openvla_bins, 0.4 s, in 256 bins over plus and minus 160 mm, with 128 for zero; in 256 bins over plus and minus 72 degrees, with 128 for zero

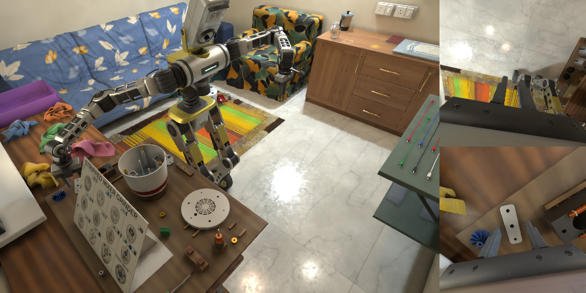R -663 164 1179, 3 75 67, 90 -30 30, 52. L 337 -288 1386, 3 75 66, -68 50 -53, 23. Base. Camera 927, -3 -75 -67

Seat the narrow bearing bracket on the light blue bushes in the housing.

128 137 136 128 128 128 119 128 128 128 128 128 128 53 128 128 128
